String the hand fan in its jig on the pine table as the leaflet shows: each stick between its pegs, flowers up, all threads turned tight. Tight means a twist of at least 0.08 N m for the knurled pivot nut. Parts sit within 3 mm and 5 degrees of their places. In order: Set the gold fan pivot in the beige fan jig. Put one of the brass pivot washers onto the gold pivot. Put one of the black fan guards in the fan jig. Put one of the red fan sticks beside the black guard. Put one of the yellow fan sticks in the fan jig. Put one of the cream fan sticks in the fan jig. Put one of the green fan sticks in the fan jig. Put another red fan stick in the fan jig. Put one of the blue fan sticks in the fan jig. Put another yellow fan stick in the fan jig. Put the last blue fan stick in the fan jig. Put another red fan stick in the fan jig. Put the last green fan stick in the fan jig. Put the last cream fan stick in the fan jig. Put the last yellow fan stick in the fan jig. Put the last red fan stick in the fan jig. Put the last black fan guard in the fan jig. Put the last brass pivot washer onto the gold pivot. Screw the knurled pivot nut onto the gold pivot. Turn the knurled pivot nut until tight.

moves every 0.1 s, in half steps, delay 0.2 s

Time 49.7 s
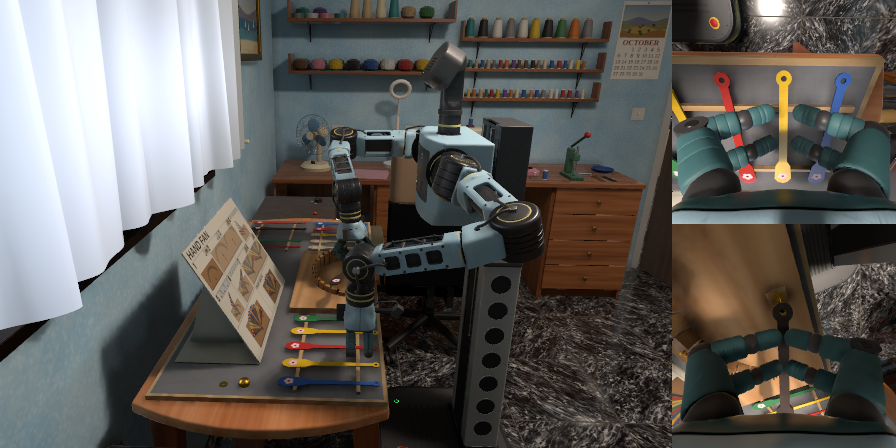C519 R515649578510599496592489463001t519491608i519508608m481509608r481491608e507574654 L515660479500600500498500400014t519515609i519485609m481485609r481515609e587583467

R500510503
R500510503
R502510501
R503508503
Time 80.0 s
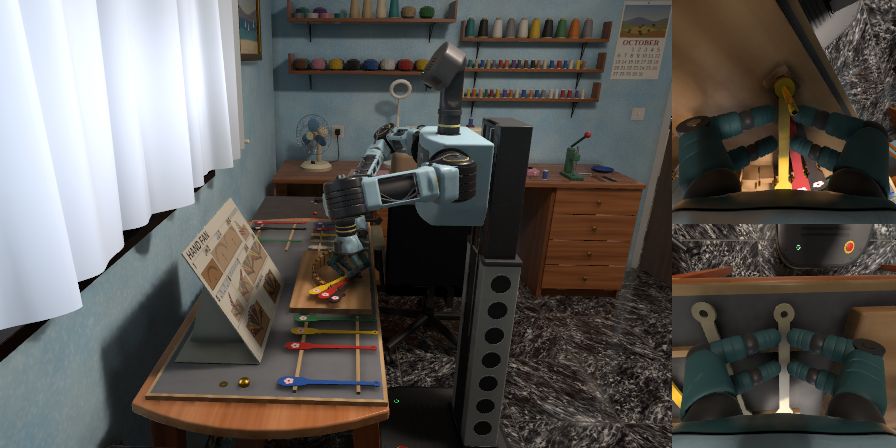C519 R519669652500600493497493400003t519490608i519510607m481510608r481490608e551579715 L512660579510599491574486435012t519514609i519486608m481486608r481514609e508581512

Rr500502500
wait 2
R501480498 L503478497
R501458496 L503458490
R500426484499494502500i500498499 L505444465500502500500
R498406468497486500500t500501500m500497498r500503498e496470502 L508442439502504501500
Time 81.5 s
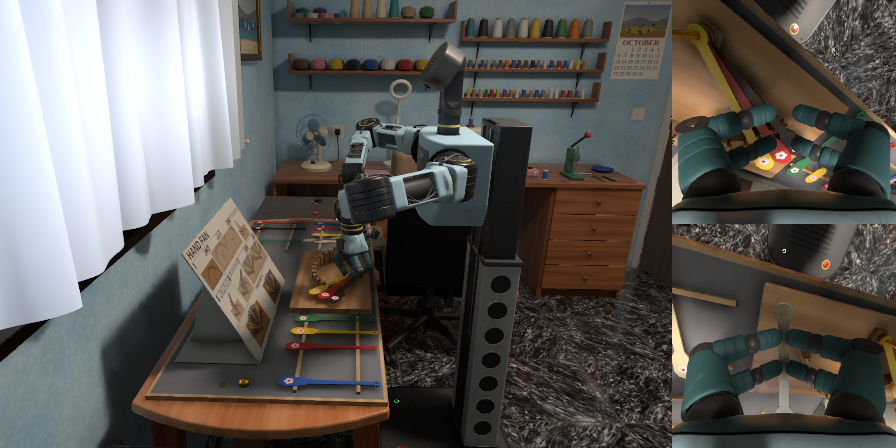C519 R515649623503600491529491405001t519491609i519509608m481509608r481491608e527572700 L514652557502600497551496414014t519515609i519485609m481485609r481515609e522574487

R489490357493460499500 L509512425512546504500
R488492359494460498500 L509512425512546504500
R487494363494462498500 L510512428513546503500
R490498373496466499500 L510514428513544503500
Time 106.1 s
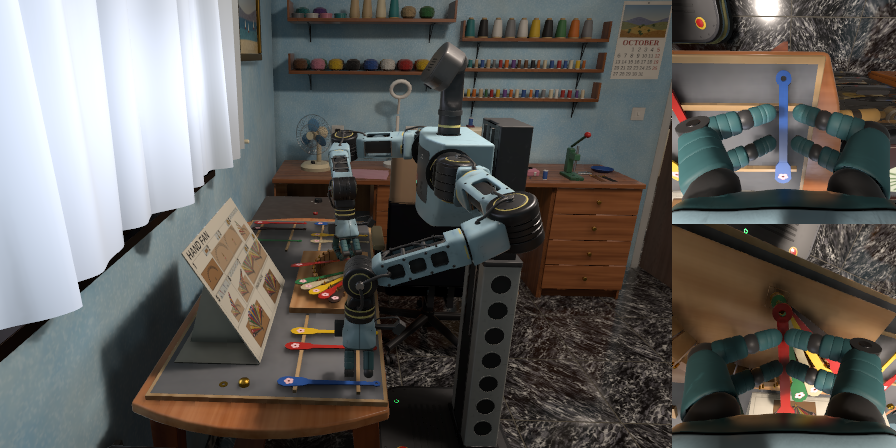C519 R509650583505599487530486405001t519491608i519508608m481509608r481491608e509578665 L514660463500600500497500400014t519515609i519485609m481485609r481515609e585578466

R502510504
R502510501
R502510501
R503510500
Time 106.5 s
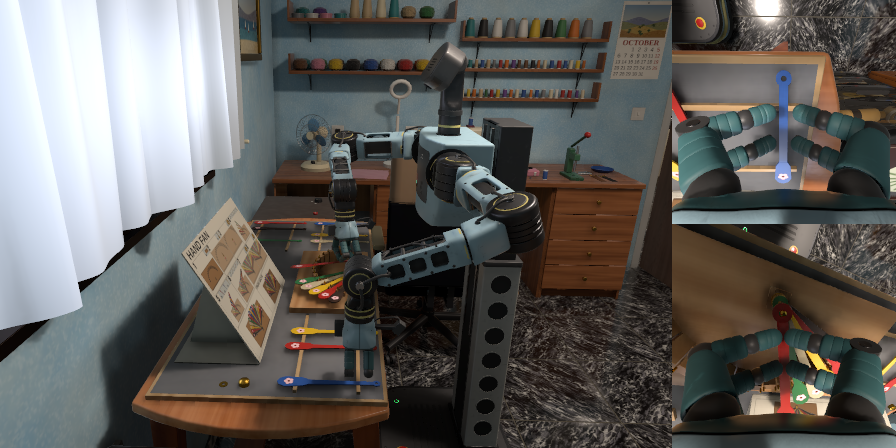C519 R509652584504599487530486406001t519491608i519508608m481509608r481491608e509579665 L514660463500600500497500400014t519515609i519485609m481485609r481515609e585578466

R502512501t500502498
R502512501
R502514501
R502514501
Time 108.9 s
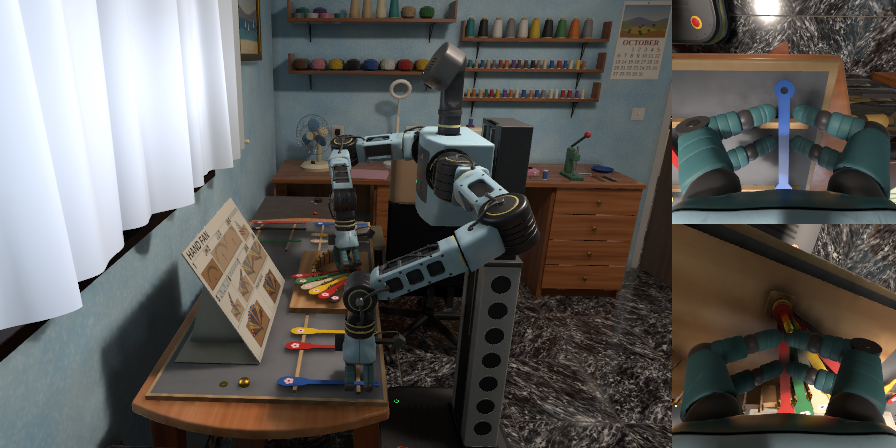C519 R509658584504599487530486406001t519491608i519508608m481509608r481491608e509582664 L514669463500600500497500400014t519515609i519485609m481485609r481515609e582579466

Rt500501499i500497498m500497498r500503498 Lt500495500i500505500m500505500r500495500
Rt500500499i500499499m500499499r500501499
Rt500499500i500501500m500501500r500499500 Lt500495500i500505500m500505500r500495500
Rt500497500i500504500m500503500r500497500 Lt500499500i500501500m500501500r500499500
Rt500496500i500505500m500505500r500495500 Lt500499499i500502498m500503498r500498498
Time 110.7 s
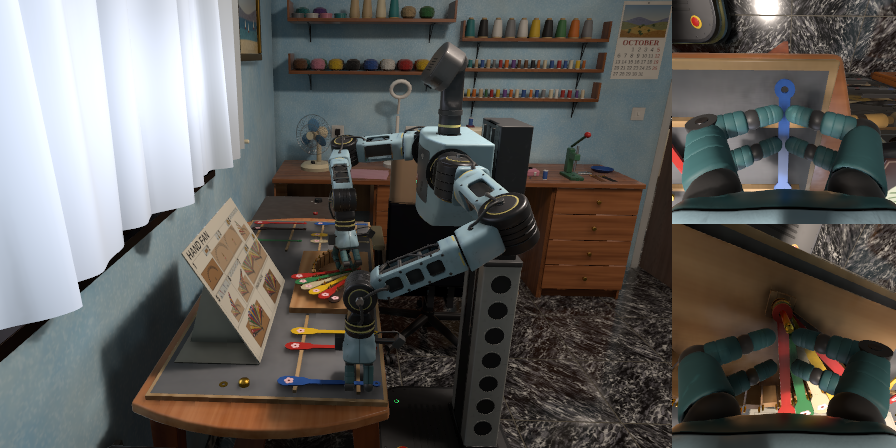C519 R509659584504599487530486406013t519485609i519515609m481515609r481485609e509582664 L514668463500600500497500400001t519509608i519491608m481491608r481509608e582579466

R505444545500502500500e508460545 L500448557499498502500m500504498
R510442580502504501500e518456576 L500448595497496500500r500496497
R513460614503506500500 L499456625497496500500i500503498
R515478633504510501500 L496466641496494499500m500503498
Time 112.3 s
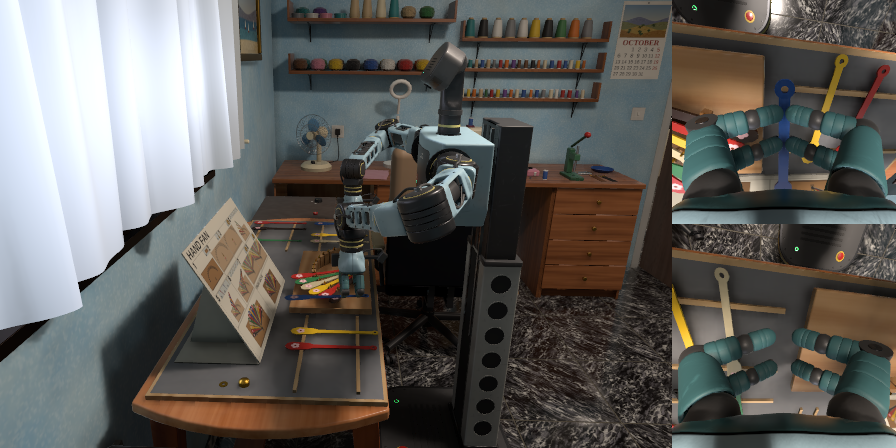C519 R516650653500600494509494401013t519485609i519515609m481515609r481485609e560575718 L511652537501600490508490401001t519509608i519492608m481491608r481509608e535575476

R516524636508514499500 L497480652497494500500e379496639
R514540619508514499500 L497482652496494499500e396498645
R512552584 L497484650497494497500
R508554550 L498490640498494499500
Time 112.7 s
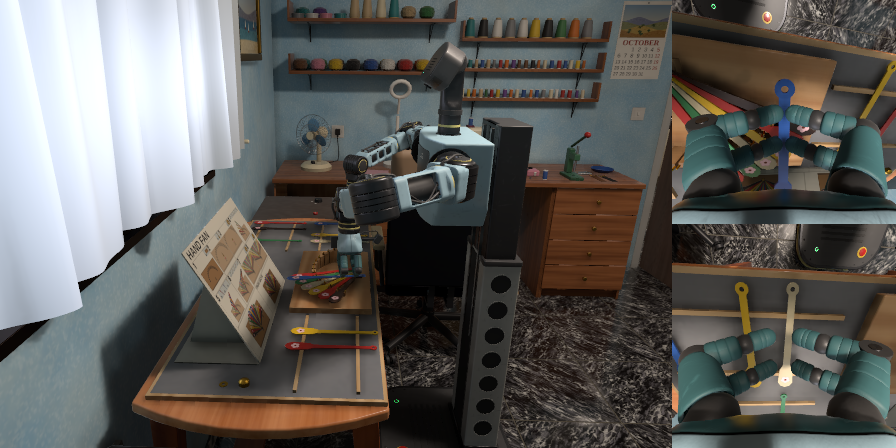C519 R518651673499600497502497400013t519485609i519515609m481515609r481485609e576577720 L510650557501599488511488401001t519509608i519492608m481491608r481509608e519575491

R507540523 L498500614
R504522508 L500510582
L501510547
L502508523
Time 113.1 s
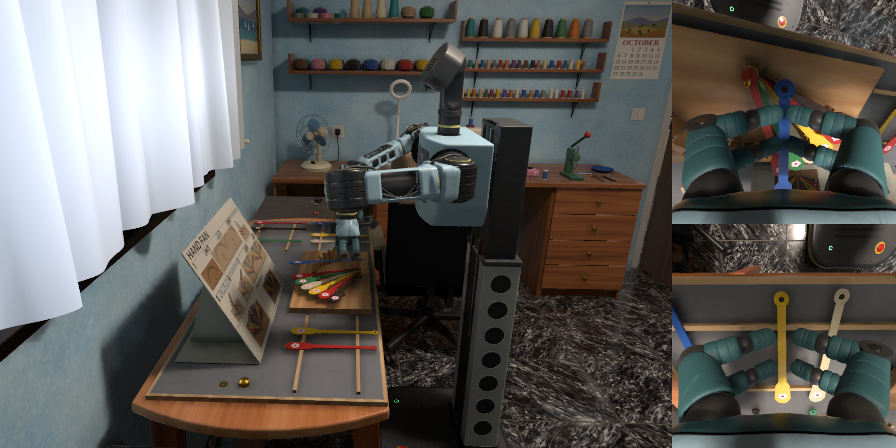C519 R519660684500600499498499400013t519485609i519515609m481515609r481485609e581578720 L510648581502599485515485402001t519509608i519492608m481491608r481509608e506576516

hold
hold
hold
hold
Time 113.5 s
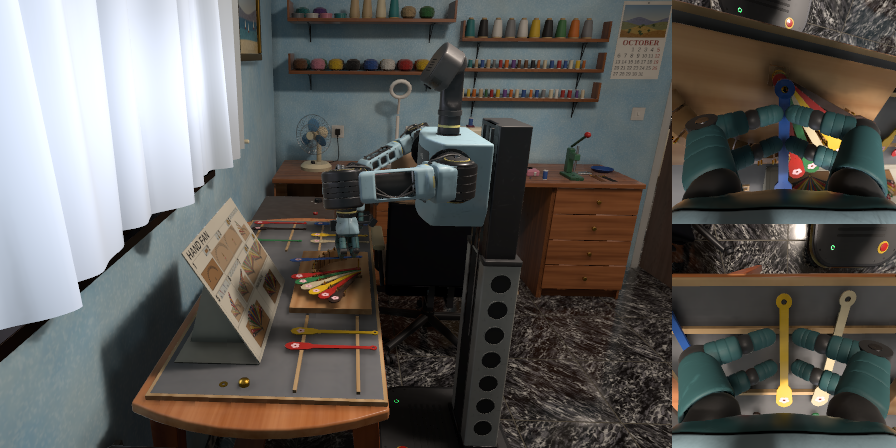C519 R519660684500600500498500400013t519485609i519515609m481515609r481485609e581578720 L510649586502599486515486402001t519509608i519492608m481491608r481509608e506577519

L501498498
hold
R501498496 L501498496
R502498494 L499498494r500495496
hold
L501500496
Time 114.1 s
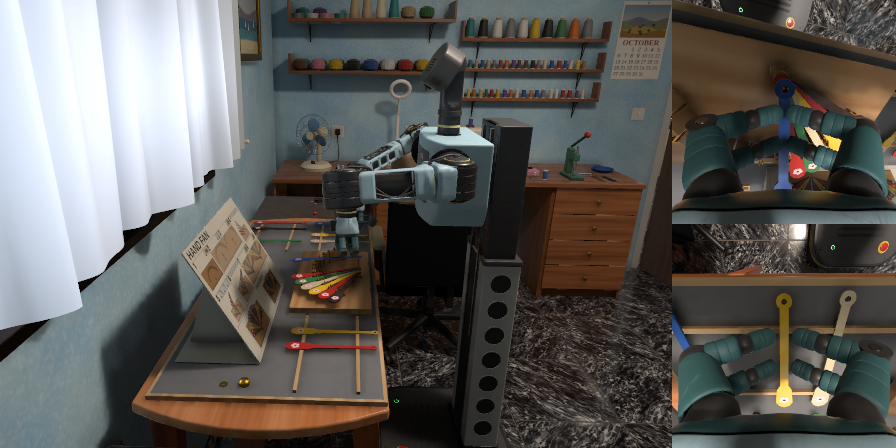C519 R519660684500600500498500400013t519485609i519515609m481515609r481485609e581578720 L510649586502599486515486402001t519509608i519492608m481491608r481509608e506577519

hold
hold
R501498498
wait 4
L501498498500498500500
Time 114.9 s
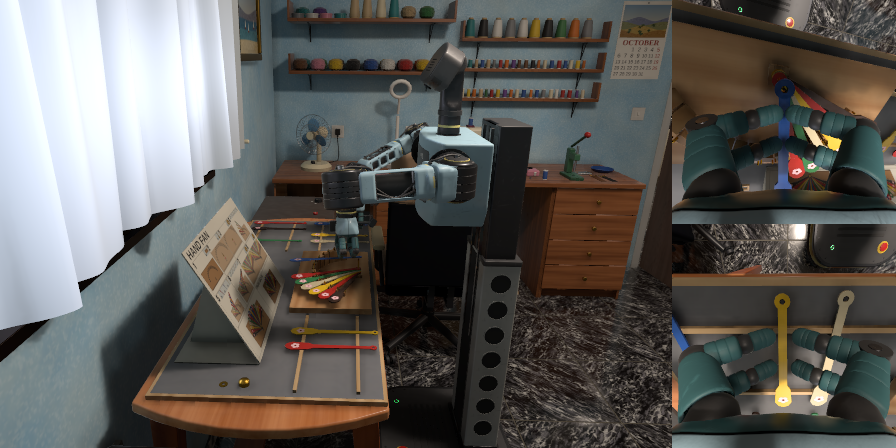C519 R519660684500600500498500400013t519485609i519515609m481515609r481485609e581578720 L510649585502599486515486402001t519509608i519491608m481491608r481509608e506577518

L500500497
L500502497
L500506497500498500500
L500508497
L501510498
L501510498
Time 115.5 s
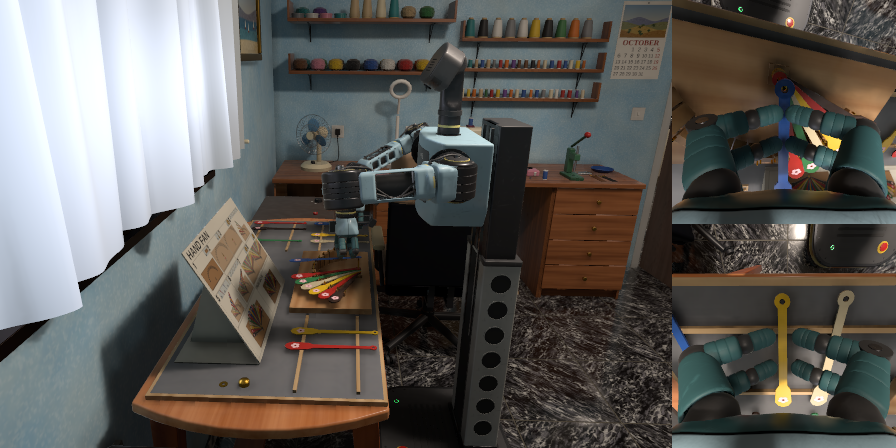C519 R519660684500600500498500400013t519485609i519515609m481515609r481485609e581578720 L509650585502599486516486402001t519509608i519491608m481491608r481509608e506577518

L503510500
L501510498
L501508498
L501508498
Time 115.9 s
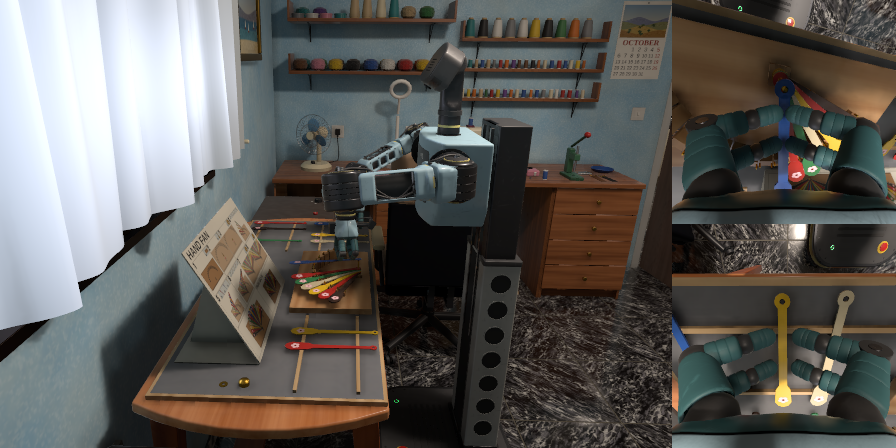C519 R519660684500600500498500400013t519485609i519515609m481515609r481485609e581578720 L509651585503599486516486402001t519509608i519491608m481491608r481509608e506578518

L501510498
L503512497
L503512497
L503512497
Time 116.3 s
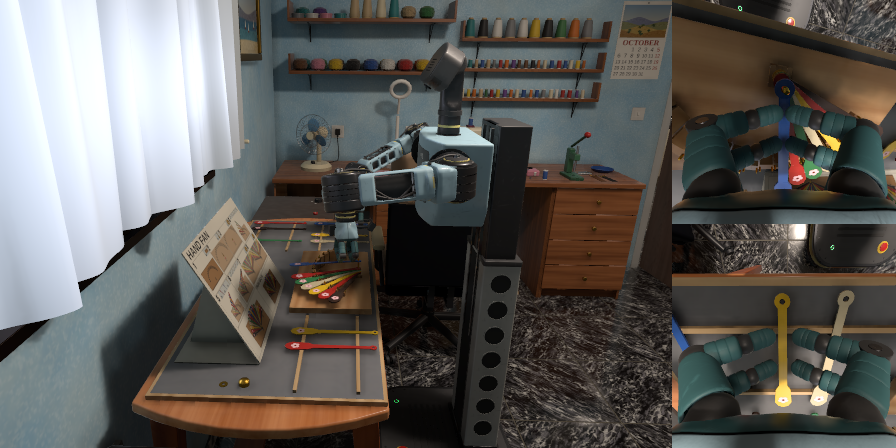C519 R519660684500600500498500400013t519485609i519515609m481515609r481485609e581578720 L509653585503599486516486402001t519509608i519491608m481491608r481509608e506579519

L501512498
L501512498
L501512498
L501512498
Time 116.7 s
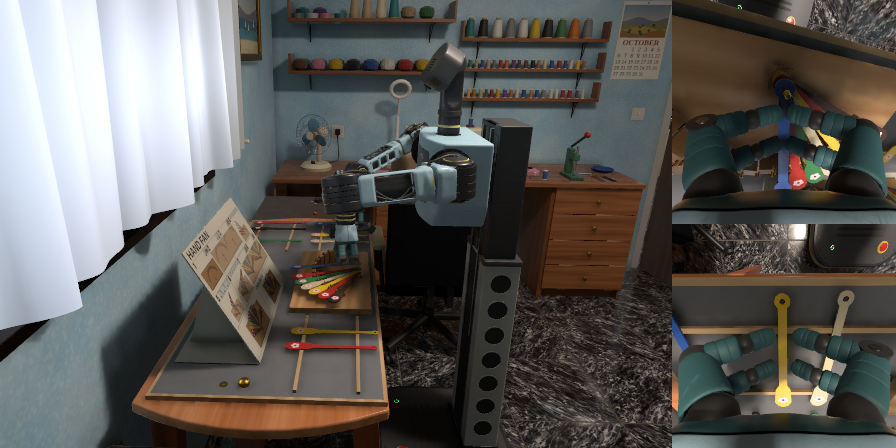C519 R519660684500600500498500400013t519485609i519515609m481515609r481485609e581578720 L509655585503599486516486402001t519509608i519491608m481491608r481509608e506580519

L501512498
L501510498
hold
hold
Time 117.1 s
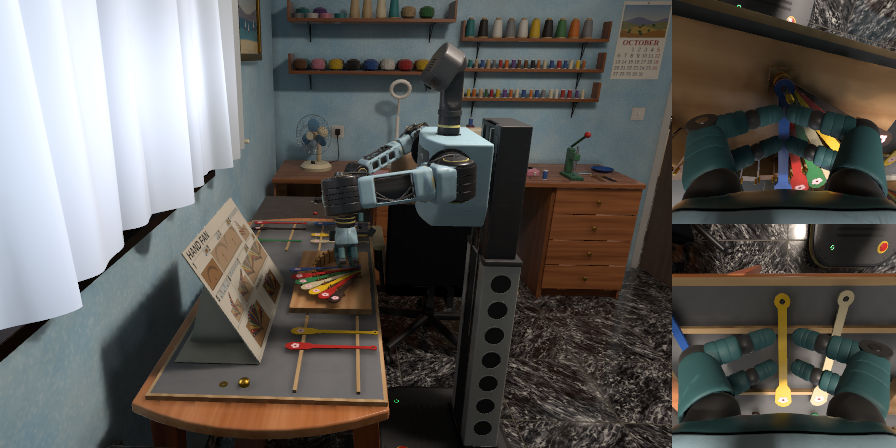C519 R519660684500600500498500400013t519485609i519515609m481515609r481485609e581578720 L509657585503599486516486402001t519509608i519491608m481491608r481509608e506581519

hold
hold
R503512500
R504526501
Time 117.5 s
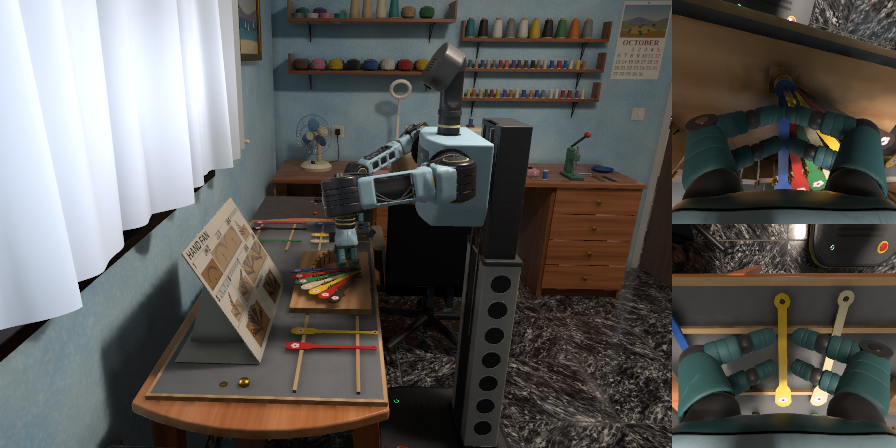C519 R519660684500600500498500400013t519485609i519515609m481515609r481485609e581578720 L509658585503599486516486402001t519509608i519491608m481491608r481509608e506582519

R504538501500502500500
R503540500
R504534498
R504526498
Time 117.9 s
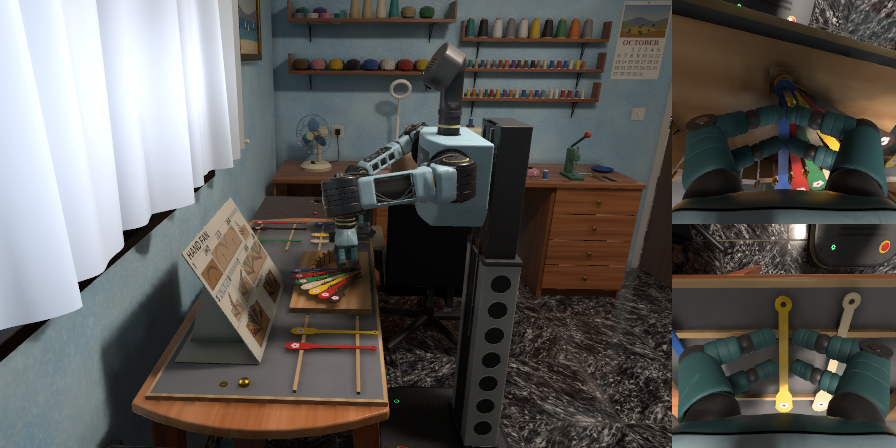C519 R519664684500600500498500400013t519485609i519515609m481515609r481485609e579578720 L509658585503599486516486402001t519509608i519491608m481491608r481509608e506582519

R503516497
hold
hold
hold
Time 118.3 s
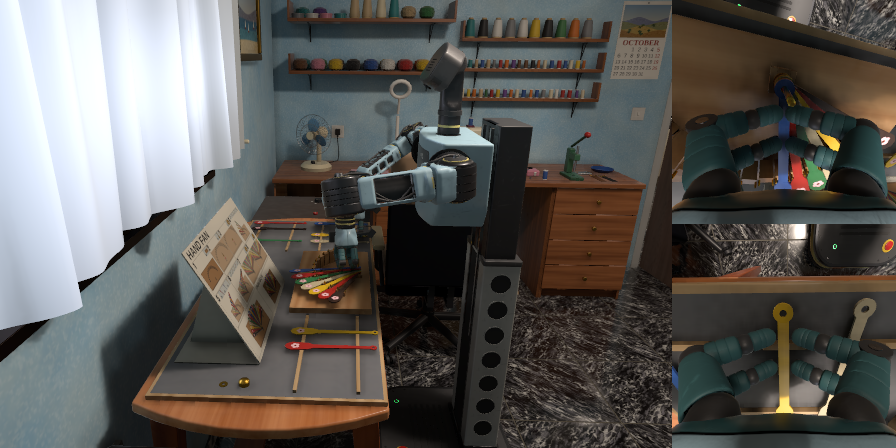C519 R520669684500600500497500400013t519485609i519515609m481515609r481485609e577578720 L509658585503599486516486402001t519509608i519491608m481491608r481509608e506582519

hold
Rt500505500i500495500m500495500r500505500 Lt500499499i500503498m500502499r500496496
Lt500499500i500501500m500501500r500498499
Rt500505500i500495500m500495500r500505500 Lt500501500i500499500m500499500r500501500
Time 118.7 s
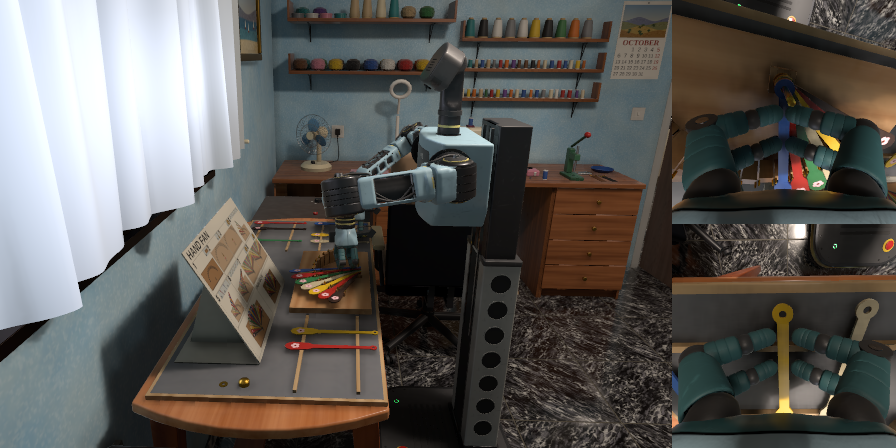C519 R520669684500600500497500400013t519485609i519515609m481515609r481485609e577578720 L509658585503599486516486402001t519509608i519491608m481491608r481509608e506582519

Rt500501500m500501500r500500499 Lt500503500i500497500m500497500r500503500
Rt500501499i500498498m500498498r500502498 Lt500505500i500495500m500495500r500505500
Rt500502498i500497497m500496497r500504497 Li500495500
Lt500503501i500496501r500503501
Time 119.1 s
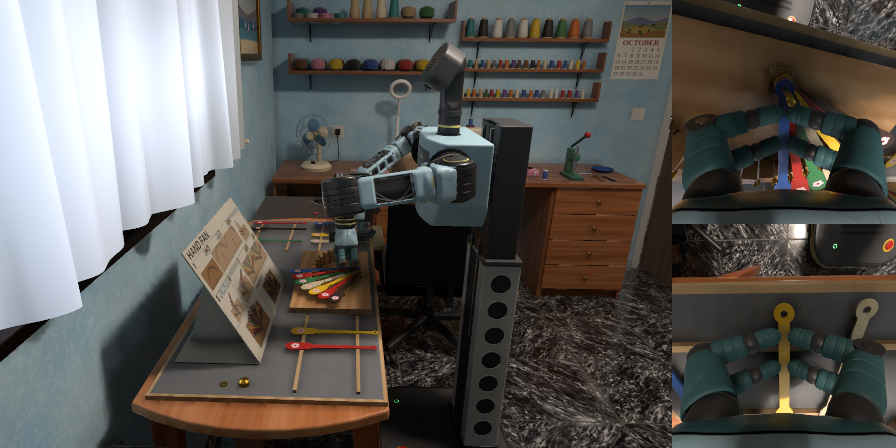C519 R520669684500600500497500400005t519490609i519511609m481511609r481489609e577578720 L509658585502599486516486402003t519510608i519491608m481490608r481510608e506582519

Ri500497498 Lt500502501m500498501r500502501
hold
Rt500502500i500498500
Rt500502499i500497499m500497499r500503499
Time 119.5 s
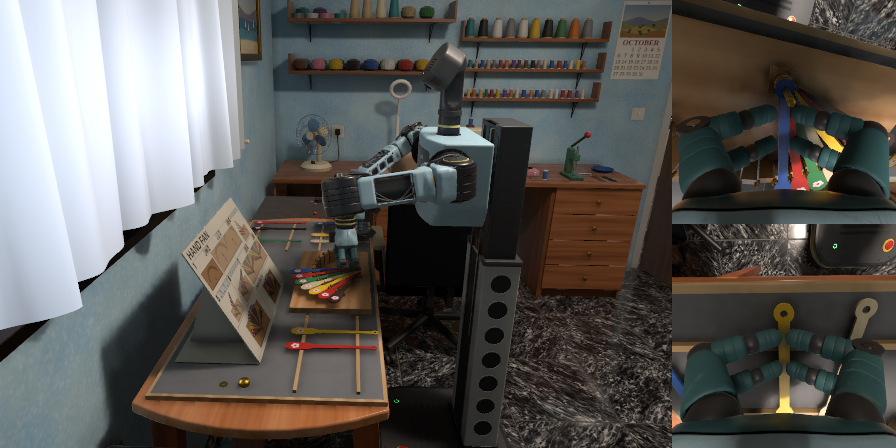C519 R520668684500600500497500400002t519491608i519509607m481509607r481491607e577578720 L509658585502599486516486402013t519515609i519486609m481485609r481514609e506582519

hold
Rt500502499i500496498m500495498r500505498
Rt500503498i500495497m500495497r500505497
hold
R501500498 L501496498
R501482498 L502482494
R503458497 L502462488
R500426484 L504452460e508466458
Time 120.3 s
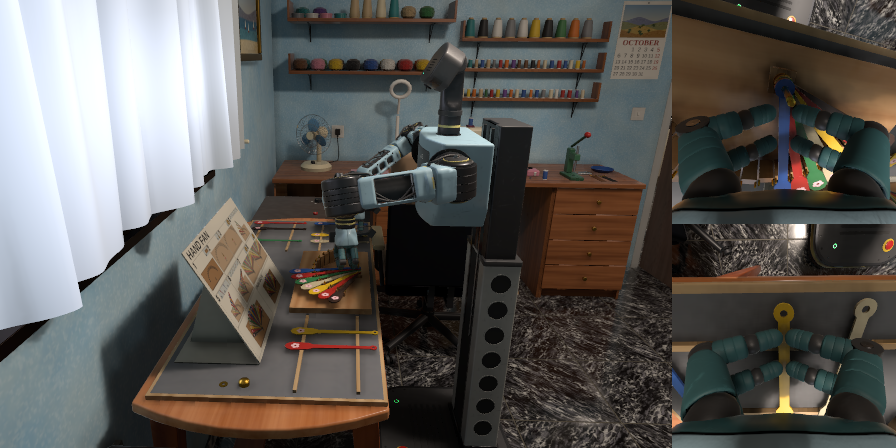C519 R520668684500600500497500400001t519491608i519509608m481509608r481491608e577578720 L509657585502599486516486402013t519515609i519486609m481485609r481514609e506581519

R499404466497500500500 L508452427502502501500
R496406432t500502499i500496498 L510468392503504500500
R491424400496500499500 L511488372504506501500
R488450375496500499500 L510504361506508499500
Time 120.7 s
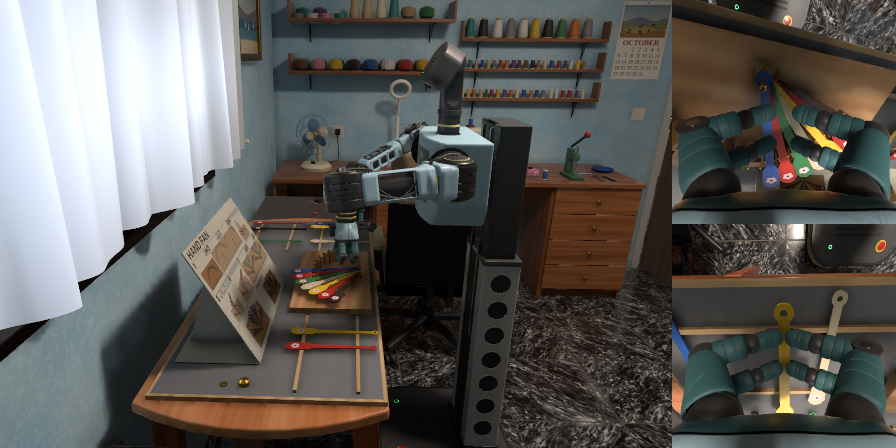C519 R519656680499600499497499400001t519491608i519509608m481509608r481491608e580577720 L510650576502599487515487402013t519515609i519485609m481485609r481514609e509576509

R488472362493500499500 L509512358506510499500
R488484356 L511514357506510499500
R490490353493500499500 L512514358504510501500
R489492352493500499500e345492449 L513514356504510501500
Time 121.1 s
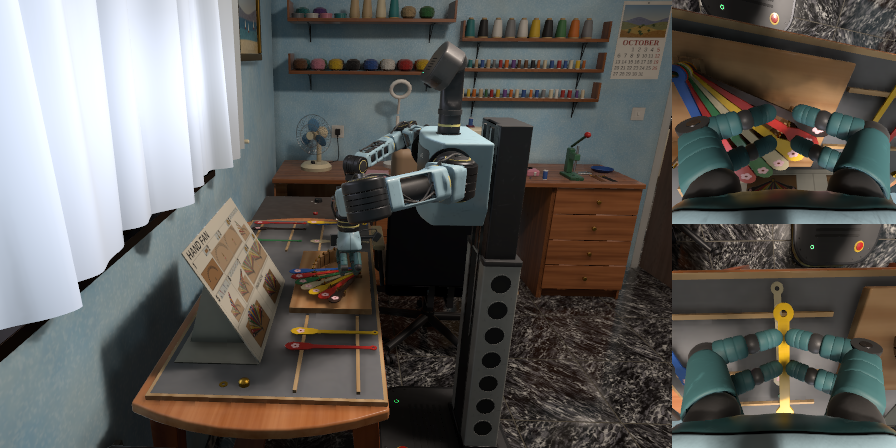C519 R517650663500600497497497400001t519491608i519509608m481509608r481491608e569576720 L510651558501600490511490401013t519515609i519486609m481485609r481514609e518575493

R489494352492500501500e350490435 L513514356504510501500
R489494352492500501500 L511516357506510499500
R489492352492500501500 L511516357506510499500
R489492352492500501500 L512516358506510499500
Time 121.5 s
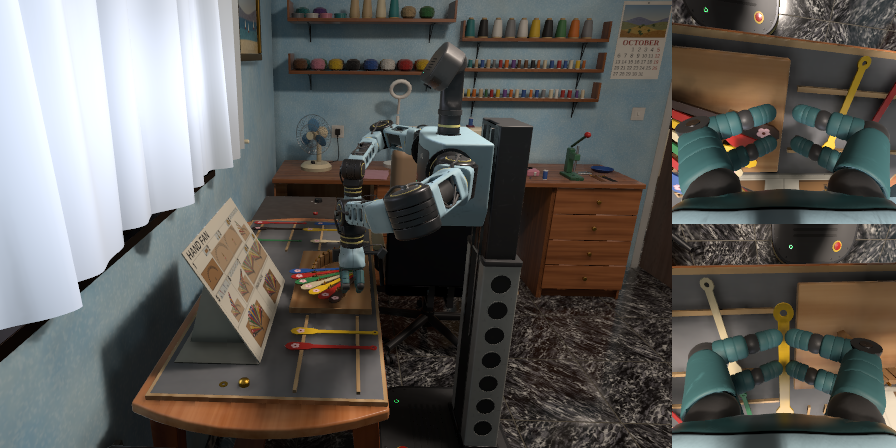C519 R515649640500600494497494400001t519491608i519509608m481509608r481491608e546575713 L512653535500600494506494400013t519515609i519486609m481485609r481514609e539576474

R489492352492500501500 L513516356504508501500
R489494352492500501500 L514516362504508501500
R488494353492500501500e416508378 L512518371504508501500e607506499
R487496358492500501500e431508379 L509520397e573508502
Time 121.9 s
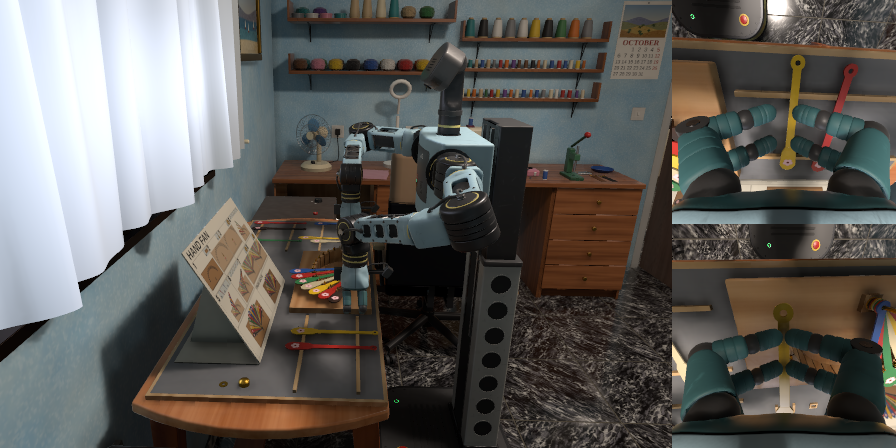C519 R512647617500600491497491400001t519491608i519509608m481509608r481491608e525575698 L513656513500600498501498400013t519515609i519486609m481485609r481514609e564577465

R489500367492500501500e445510383 L506524425
R491508390 L505518455
R495514421
R497514453
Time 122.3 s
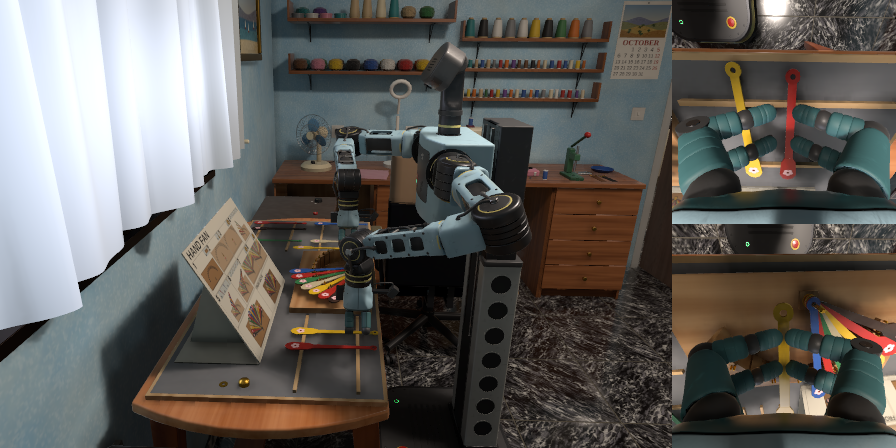C519 R510647595500599488497488401001t519491608i519509608m481509608r481491608e513577678 L514659497500600501498501400013t519515609i519486609m481485609r481514609e579578465

L503500500
R501504493
hold
hold
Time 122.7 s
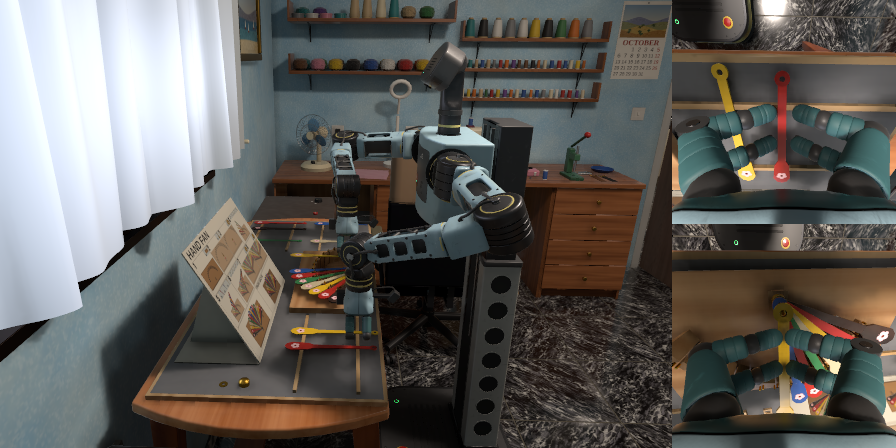C519 R509649587500599487497487401001t519491608i519509608m481509608r481491608e510579669 L515660495500600500498500400013t519515609i519486609m481485609r481514609e580578465

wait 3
R502500504 L501498506
hold
R502500504
hold
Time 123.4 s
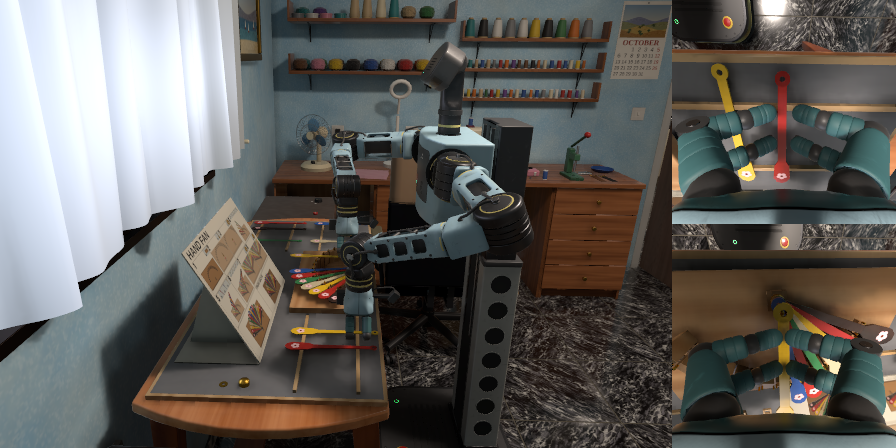C519 R509649587500599487497487401001t519491608i519509608m481509608r481491608e510579669 L515660496500600500498500400013t519515609i519486609m481485609r481514609e580578465

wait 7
R500500503
R499500502
R499504502
R499506502
R500508503
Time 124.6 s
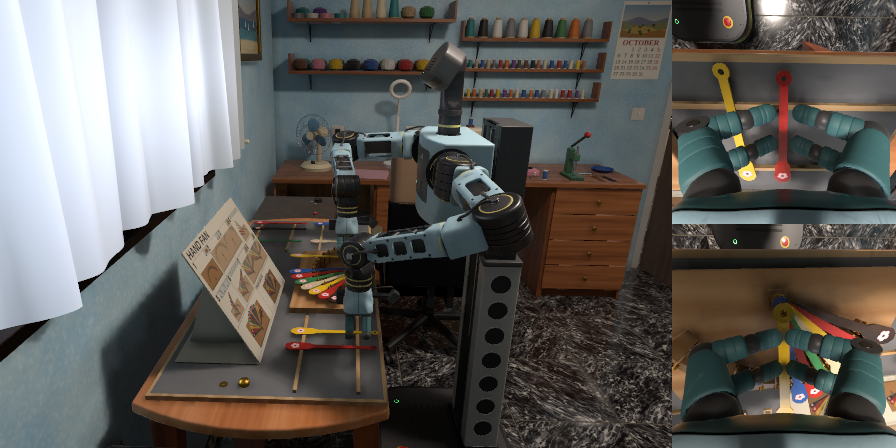C519 R509650587500599487497487401001t519491608i519509608m481509608r481491608e510579669 L514660496500600500498500400013t519515609i519486609m481485609r481514609e579578465

R500510503
R502510504
R502510504
R502508501
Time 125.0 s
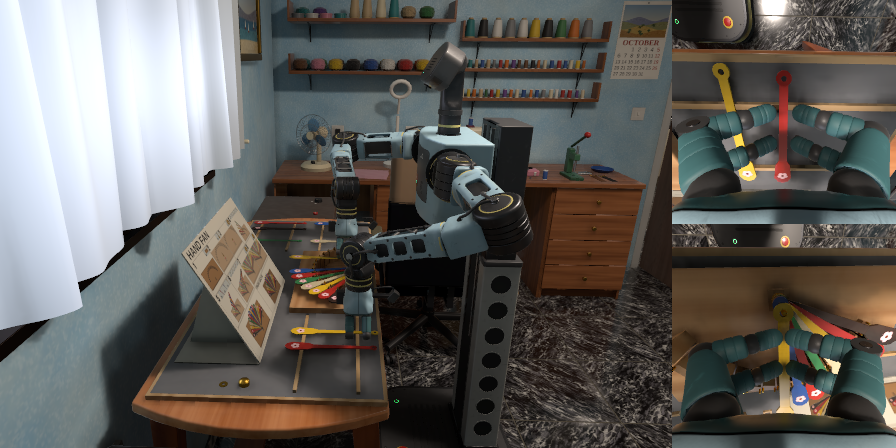C519 R509651587500599487497487401001t519491608i519509608m481509608r481491608e510580669 L514660496500600500498500400013t519515609i519486609m481485609r481514609e579578465

R502508501
R503510500
R502512501
R502512501
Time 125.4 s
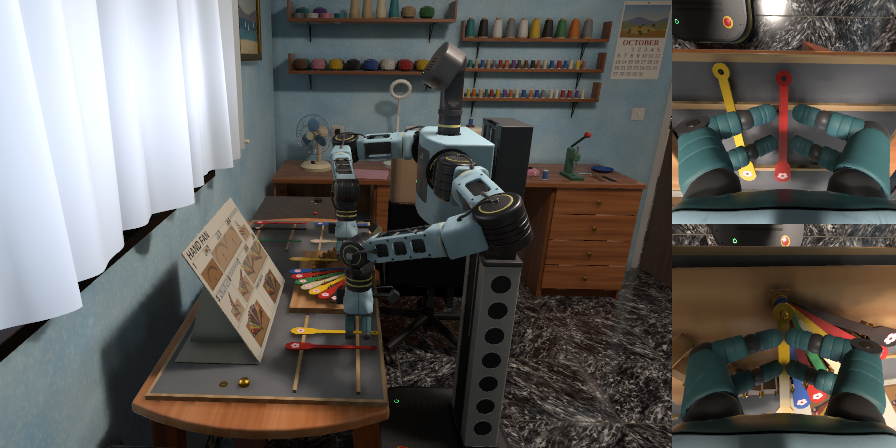C519 R509653587500599487497487401001t519491608i519509608m481509608r481491608e510581669 L514660496500600500498500400013t519515609i519486609m481485609r481514609e579578465

R502512501
R502512501
R502514501
R502514501
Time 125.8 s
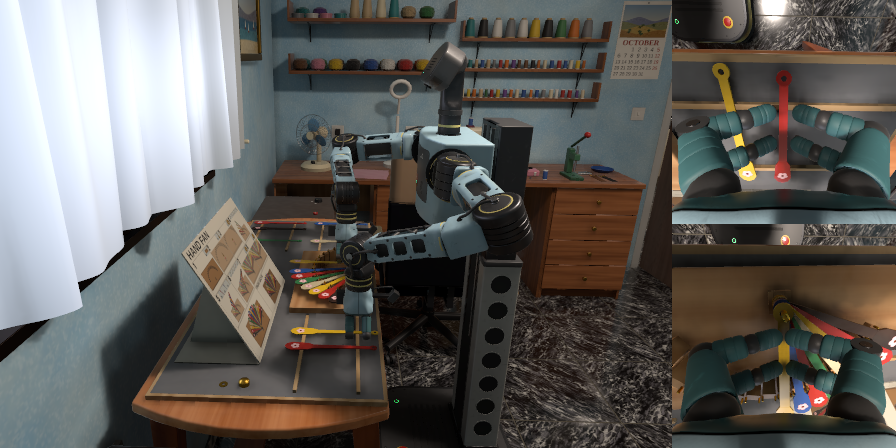C519 R509655587500599487497487401001t519491608i519509608m481509608r481491608e510582669 L514660496500600500498500400013t519515609i519486609m481485609r481514609e579578465

R503514503
hold
hold
hold
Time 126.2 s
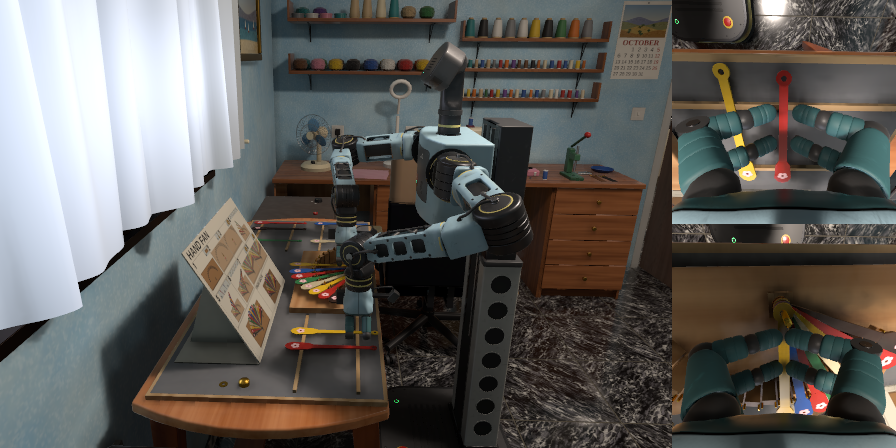C519 R509657587500599487497487401001t519491608i519509608m481509608r481491608e510583668 L514660496500600500498500400013t519515609i519486609m481485609r481514609e579578465

R502500501t500502500m500496498r500504498
Rt500501500i500498499m500498499r500502499
Rt500499500i500501500m500501500r500499500
Rt500497500i500503500m500503500r500497500
